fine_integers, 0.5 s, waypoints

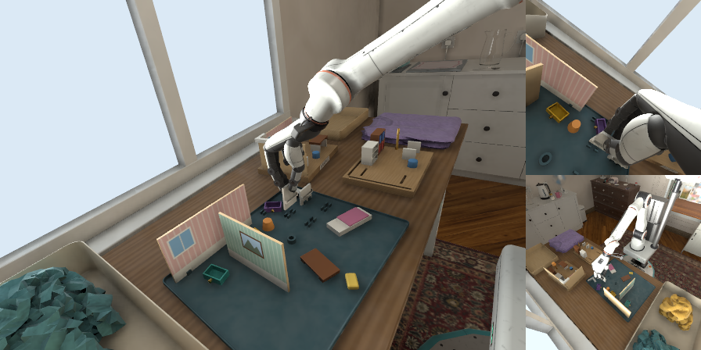R 650 17 105, 0 -1 -100, 100 -8 0, 1, tips 21 54 176, 33 76 178, 8 77 178, -14 58 81, -31 59 73. Base. Camera 267 529 486, 60 -65 -47, -78 -61 -14
65024,1695,10476,23005,21322,-95,146,2117,5413,17621,3336,7638,17793,834,7738,17772,-1376,5845,8097,-3077,5885,7321,0,0,0

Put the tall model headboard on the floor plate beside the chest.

61717,-7264,15915,22656,21518,-461,0,2317,6613,17221,3252,7040,17632,803,7245,17558,-1430,6167,7913,-3035,5885,7267,0,-5,1
